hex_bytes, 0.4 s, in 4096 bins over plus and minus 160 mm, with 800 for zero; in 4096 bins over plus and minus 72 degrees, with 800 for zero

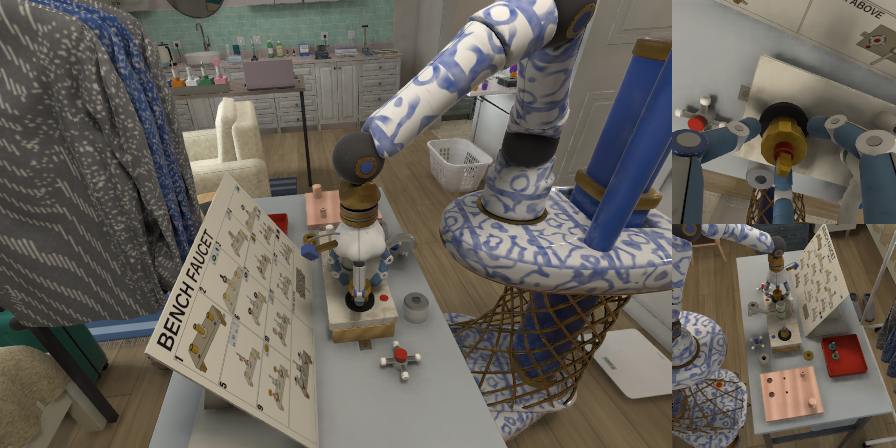R 25 438 446, 0 100 0, 6 0 100, 48, tips 0 -32 146, 28 16 147, -28 16 146. Base. Camera 536, -2 56 83, 100 4 0

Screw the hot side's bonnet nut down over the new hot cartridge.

7FC8017FC8017FC2D5A72800800800800800800800800800800800800
